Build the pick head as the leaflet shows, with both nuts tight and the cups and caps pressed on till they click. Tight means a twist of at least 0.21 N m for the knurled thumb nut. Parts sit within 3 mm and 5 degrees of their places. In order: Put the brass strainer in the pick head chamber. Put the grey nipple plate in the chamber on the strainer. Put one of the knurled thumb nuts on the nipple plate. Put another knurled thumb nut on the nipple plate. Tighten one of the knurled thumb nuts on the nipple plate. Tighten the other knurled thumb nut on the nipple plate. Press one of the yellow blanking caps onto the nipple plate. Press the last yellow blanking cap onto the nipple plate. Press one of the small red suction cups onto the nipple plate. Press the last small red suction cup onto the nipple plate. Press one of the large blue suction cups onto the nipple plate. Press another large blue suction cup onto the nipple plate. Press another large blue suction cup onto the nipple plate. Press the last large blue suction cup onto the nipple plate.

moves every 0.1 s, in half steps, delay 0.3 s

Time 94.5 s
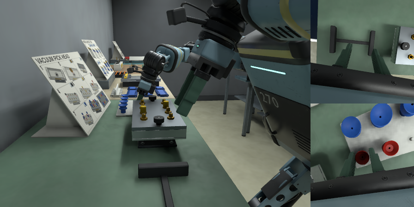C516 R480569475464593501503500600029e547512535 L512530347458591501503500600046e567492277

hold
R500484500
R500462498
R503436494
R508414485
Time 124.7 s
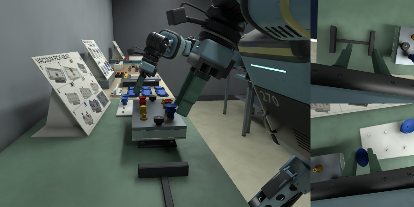C516 R482549467459591494484499599025e548506535 L512530347458591501503500600046e568492277

R564454430500488500500
R563462432500488500500
R554494440500490498500
R542526453498492498500e481494475
R524538473
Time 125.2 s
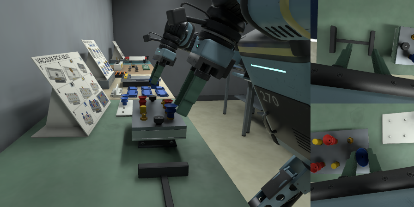C516 R499536448460591489473499596025e543499528 L512530347458591501503500600046e568492277

R509532491
R502520498
R500506500500500500490
R500500500500500500490
R500500500500500500490
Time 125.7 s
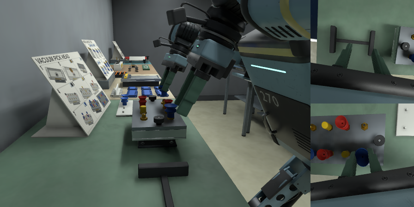C516 R507542440461591487469500595027e538498523 L512530347458591501503500600046e568492277

R500500500500500500490
R500500500500500500490
R500500500500500500490
R500500500500500500490
R500500500500500500490
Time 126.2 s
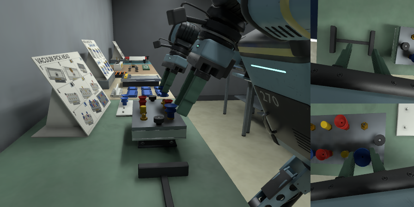C516 R507542440461591487469500595035e538498523 L512530347458591501503500600046e568492277

hold
R498504500
R498510500
R498510500
R500510500
R502512500
R500514500
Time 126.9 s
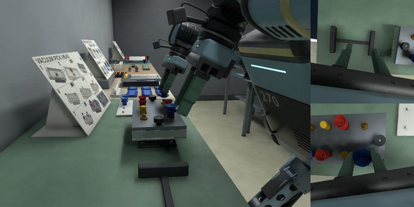C516 R507543440461591487469500595037e538499523 L512530347458591501503500600046e568492277

R500518500
R500520500
R500520500
R500524500
R500526500
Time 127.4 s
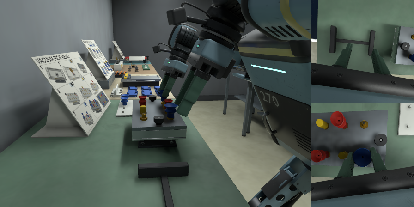C516 R507547440461591487469500595038e537501523 L512530347458591501503500600046e568492277

hold
R500516502
R500508502
R500500502
R500494500
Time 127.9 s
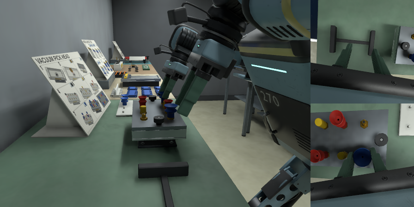C516 R507548440460591487469500595038e537502523 L513530347458591501503500600046e568492277

hold
R500492500
hold
hold
R500492500500500502512
hold
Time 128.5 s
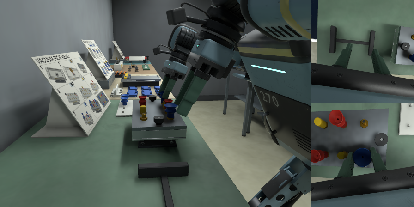C516 R507548440462591487469500595038e537502523 L512530347458591501503500600046e568492277

hold
R502502502
hold
hold
hold
R500484500
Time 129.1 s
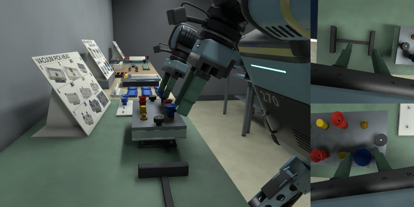C516 R507546440460591487469500595050e537501523 L512530347458591501503500600046e568492277

R498466504e506476499
R483458524500504500500
R466462548500512500500
R449488570500518500500
R441514583500520500500
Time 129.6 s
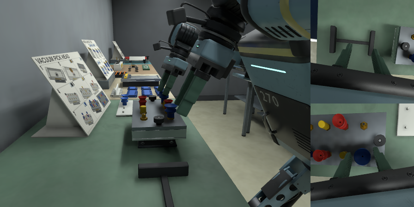C516 R507543440461591487469500595050e538499523 L512530347458591501503500600046e568492277

R436528589500522500500
R436528587500522500500
R438528587500522500500e527516526
R438528587502522502500e523510521
R438526587502520502500
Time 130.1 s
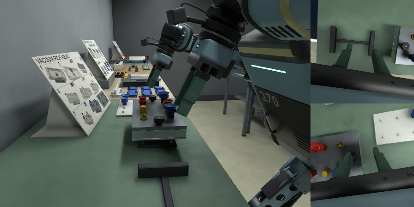C516 R493542459459591494485500599050e546502533 L512530347458591501503500600046e568492277

R438528587500522500500
R436528587500522502500
R439528585500522502500
R443526581500520502500
R448528572502518500500
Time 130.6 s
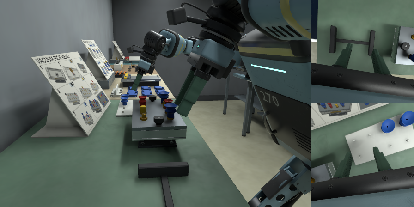C516 R476549483459591502505500600050e551507537 L512530347458591501503500600046e568492277

R466530546502512500500
R483528520e496502498
R495516505500502502500
R500504500
hold
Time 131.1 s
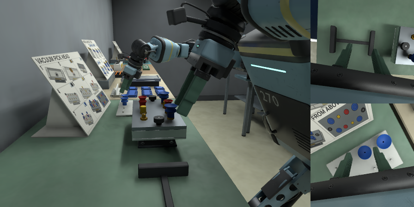C516 R462557503460591509522500598050e550510537 L512530347458591501503500600046e568492277

hold
R498510500
R498522498
R498532498
R500536500
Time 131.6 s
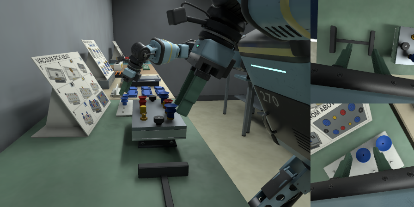C516 R461560504459591510523500597050e550510537 L512530347458591501503500600046e568492277

R500532502
R500524500
R500514500
hold
hold
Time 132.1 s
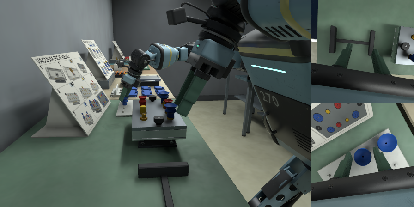C516 R461568504459591510523500597050e550513537 L512530347458591501503500600046e568492277

R500500500500500500460
R500500500500500500460
R500500500500500500460
hold
hold
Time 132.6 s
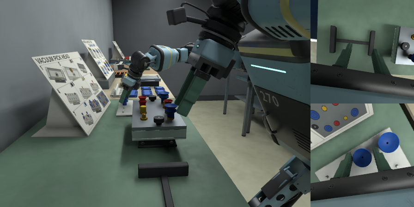C516 R461569504459591510523500597041e550514537 L512530347458591501503500600046e568492277

hold
hold
hold
hold
R500484498
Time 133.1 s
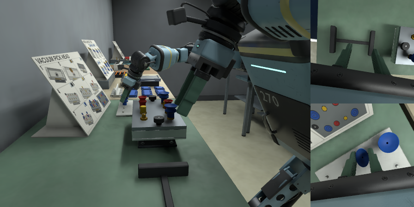C516 R461569504459591510523500597026e550514537 L512530347458591501503500600046e568492277

R501468494500498500500
R508458469500492500500
R516456442500488500500
R520458420500484500500e484480486
R524462408500480500500e482476484
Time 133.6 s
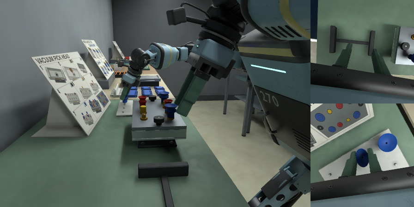C516 R461565502459591509522500598025e550513537 L512530347458591501503500600046e568492277

R527466405500478500500
R526466407500478498500
R527464405500478500500
R527464403500480500500
R526466405498480500500
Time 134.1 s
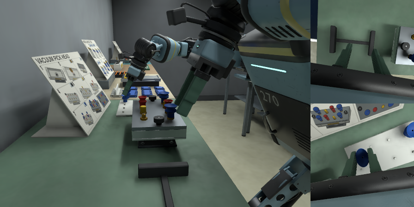C516 R467554479458591502504500600025e546508533 L512530347458591501503500600046e568492277

R526466405498478500500e469476460 Le500502500
R526466407500478500500e468470453
R526464407500480500500
R526464405500480500500
R527466405500478498500
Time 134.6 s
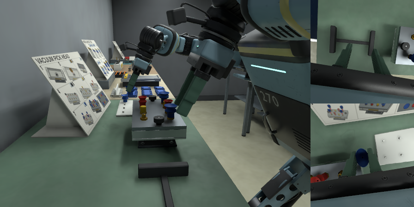C516 R475544453458591493484500599025e538503524 L512530347458591501503500600046e568492277

R527464405498478500500
R528464407498480500500
R528466405500478500500e478470435
R528470405500478500500
R528484405500476500500
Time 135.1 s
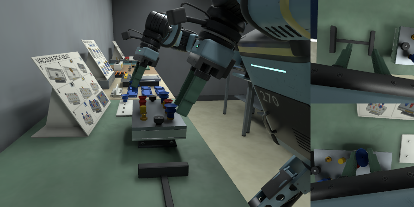C516 R482534427461591485465500594025e529497509 L512530347458591501503500600046e568492277

R526504409498474500500
R519538430498484500500
R512562457500494502500
R505558480
R503540494
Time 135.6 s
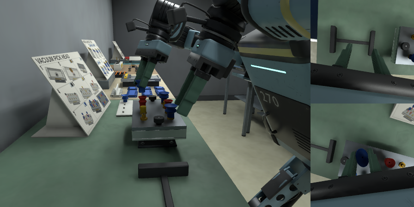C516 R490531401465591477445500584025e523492490 L512530347458591501503500600046e568492277

R500520500
hold
hold
hold
R502504500
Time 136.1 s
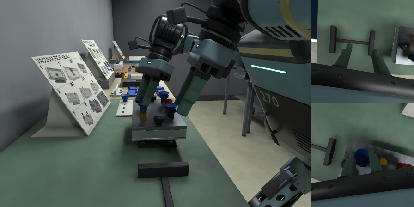C516 R491542397465591477444500583029e520498486 L512530347458591501503500600046e568492277

R502508500
R502510500
R500510500
R500512500
R500514500
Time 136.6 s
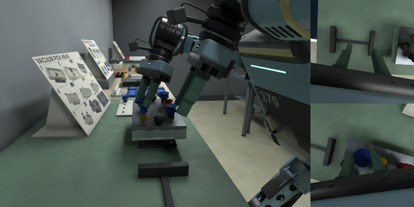C516 R491544397465591477444500583036e520499486 L512530347458591501503500600046e568492277

R500518500
R500524500500500498500
R500522500
R500524500e500502502
R500526500e500504502
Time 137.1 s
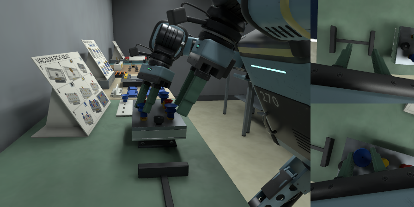C516 R491548397465590477444500583037e520501487 L512530347458591501503500600046e568492277

R500524500
R500516500
R500506500
R502500500
R500492500
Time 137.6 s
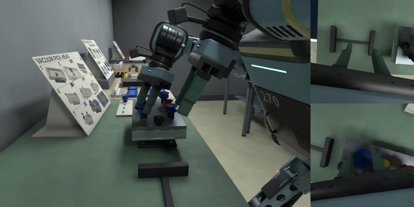C516 R491548397464590476444499583037e520500487 L513530347458591501503500600046e568492277

hold
hold
R500492500498500500512
hold
hold
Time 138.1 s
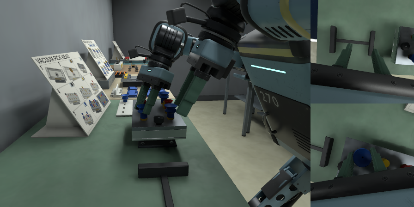C516 R491548397465591477444499583037e520500486 L512530347458591501503500600046e568492277

hold
hold
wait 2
R502484500
R499464504
R495440520500502500500
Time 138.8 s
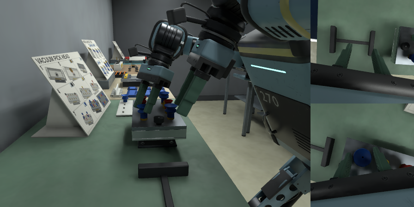C516 R491547397465591476444500583049e520500486 L512530347458591501503500600046e568492277

R491432541500506500500
R481456570500516500500
R474490593500524500500
R470512605500524500500e524508576
R472520607500522500500e530510579
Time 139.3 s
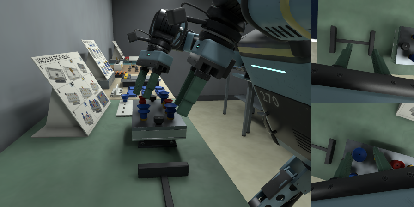C516 R490535401464591477446500584049e522495490 L512530347458591501503500600046e568492277

R472522605502522500500
R472522605502524500500
R472522605500524500500
R472524605500522500500
R472522605500522500500e539514556
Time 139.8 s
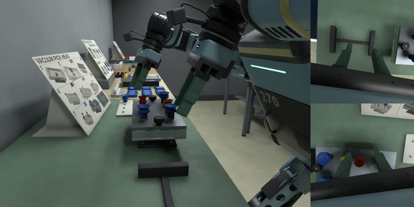C516 R482537429460591485465500594049e529497510 L512530347458591501503500600046e568492277

R472522605500524500500
R472522605502524502500
R472524605502522500500
R472520605500522500500
R472522605500524500500e532510534
